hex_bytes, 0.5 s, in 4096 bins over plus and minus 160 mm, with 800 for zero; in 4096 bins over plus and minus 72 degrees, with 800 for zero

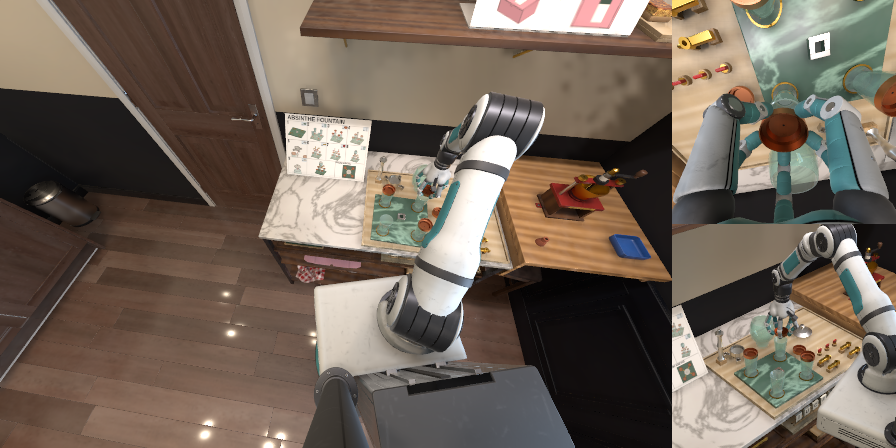R 400 771 621, 0 100 0, -23 0 97, 53, tips 0 -35 146, 33 -11 146, 20 28 146, -20 28 146, -33 -11 146. Base. Camera 1792, 0 86 50, 100 0 0

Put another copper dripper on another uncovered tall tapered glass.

80B80B87F800800800C23800800800800800800800800800800800800800800800800800800
